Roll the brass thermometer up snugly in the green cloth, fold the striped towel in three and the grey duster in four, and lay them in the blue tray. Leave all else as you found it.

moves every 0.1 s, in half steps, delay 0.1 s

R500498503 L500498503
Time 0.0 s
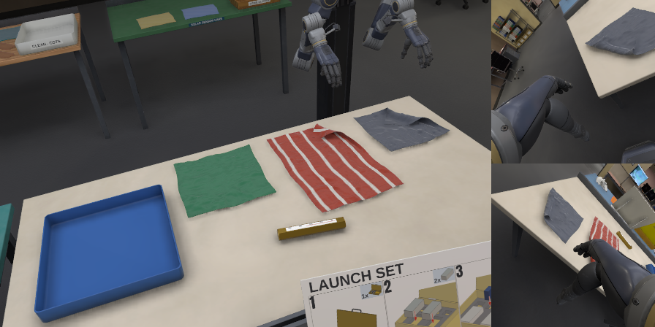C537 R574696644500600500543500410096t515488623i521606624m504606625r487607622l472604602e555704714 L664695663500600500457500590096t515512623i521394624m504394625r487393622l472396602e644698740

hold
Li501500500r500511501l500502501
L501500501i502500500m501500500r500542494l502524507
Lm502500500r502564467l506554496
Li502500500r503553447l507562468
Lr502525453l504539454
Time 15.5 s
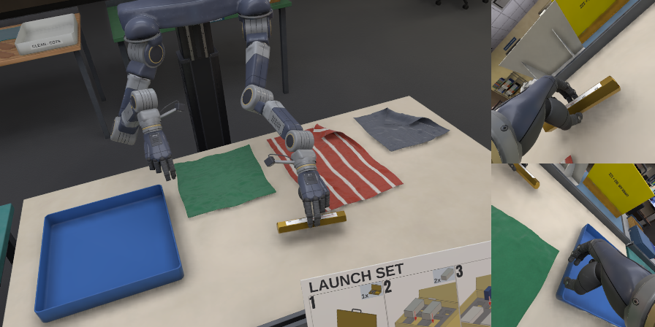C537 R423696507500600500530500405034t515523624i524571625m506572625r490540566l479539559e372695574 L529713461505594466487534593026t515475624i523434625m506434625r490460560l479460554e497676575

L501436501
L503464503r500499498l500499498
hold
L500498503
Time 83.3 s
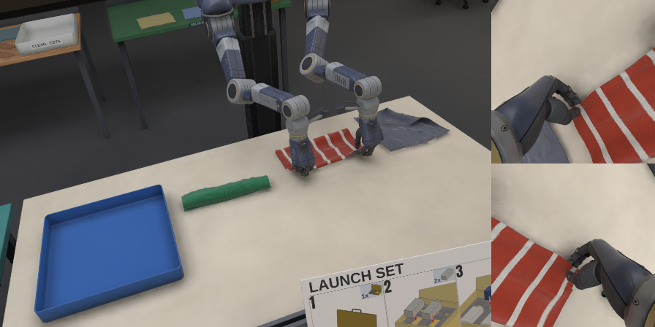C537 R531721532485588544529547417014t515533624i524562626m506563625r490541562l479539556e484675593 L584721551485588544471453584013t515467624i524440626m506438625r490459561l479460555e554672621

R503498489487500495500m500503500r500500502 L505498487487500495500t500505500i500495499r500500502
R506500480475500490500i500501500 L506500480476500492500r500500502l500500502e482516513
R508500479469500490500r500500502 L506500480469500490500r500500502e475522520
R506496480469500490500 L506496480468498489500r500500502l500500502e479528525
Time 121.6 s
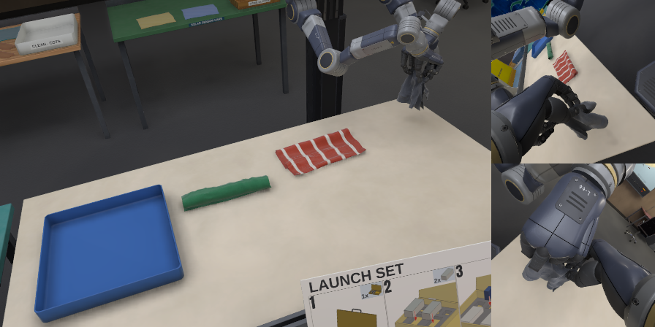C537 R648679592498600505596501529000t515537625i523551626m506553625r490543556l478542551e571666615 L642679610502600494596500529000t512461624i523447625m506446625r490457556l478458551e675686664

hold
hold
hold
hold
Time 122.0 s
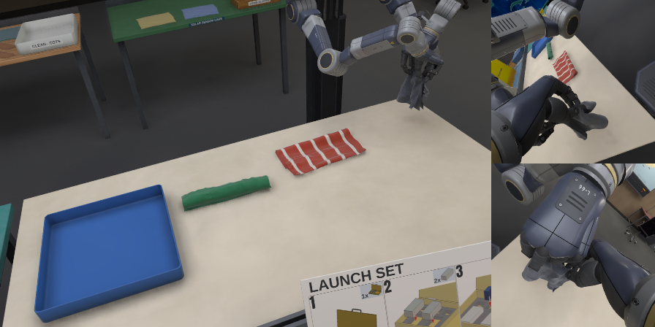C537 R648679592498600506596501530000t515537625i523551626m506553625r490543556l478542551e571666615 L642679610502600494596500529000t512461624i523447625m506446625r490457556l478458551e675686664

B500498500
B500495500
B501491500
B502487500
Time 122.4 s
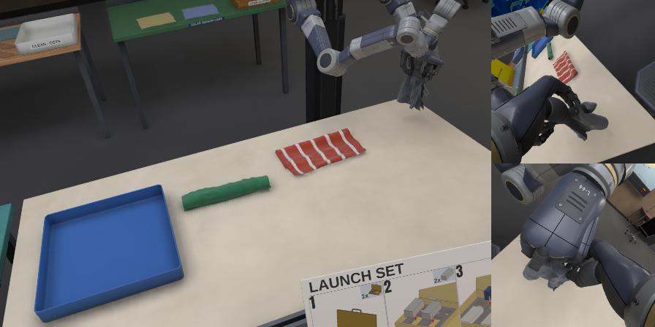C537 R647679591497600506596501530000t515537625i523551626m506553625r490543556l478542551e570666615 L641679610501600494596500529000t512461624i523447625m506446625r490457556l478458551e674686664

B502483500
B502479500
B502474500
B503470500
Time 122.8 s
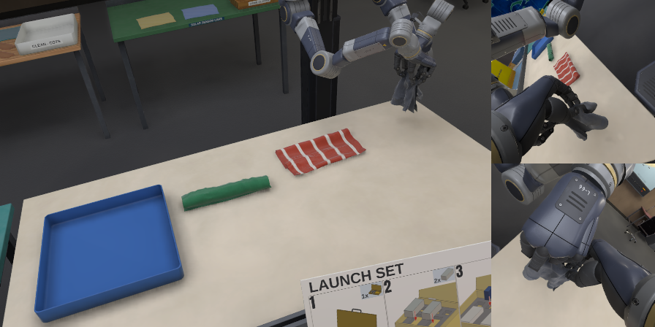C537 R640679588497600506596501530000t515537625i523551626m506553625r490543556l478542551e563666612 L634679606501600494596500529000t512461624i523447625m506446625r490457556l478458551e667686661

B503467500
R496500501 B504463500
B504459500
B504456500
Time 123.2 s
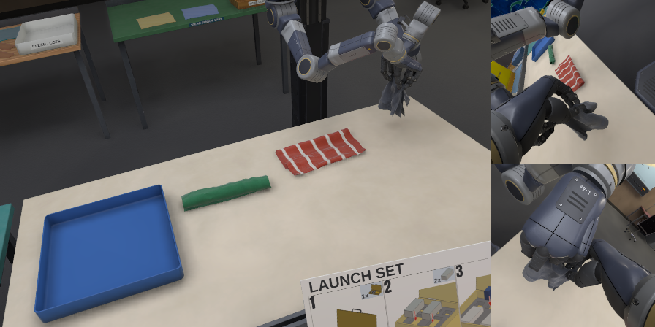C537 R625679582497600506595501530000t515537625i523551626m506553625r490543556l478542551e550666606 L620679600501600494596500529000t512461624i523447625m506446625r490457556l478458551e654686655

B505452500
B505449500
B505446500
B506443500
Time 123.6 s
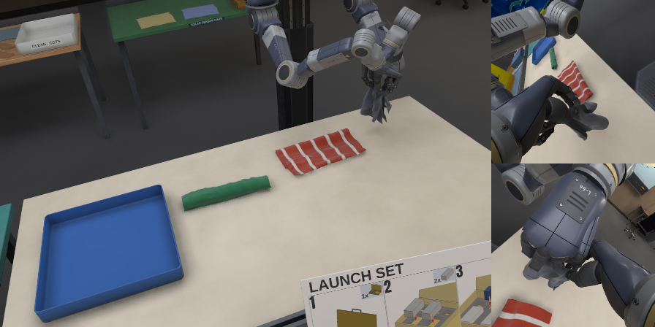C537 R605679573498600506595501530000t515537625i523551626m506553625r490543556l478542551e530666598 L599679592502600494596500529000t512461624i523447625m506446625r490457556l478458551e634686647

B506440500
B506438500
B506436500
B507434500
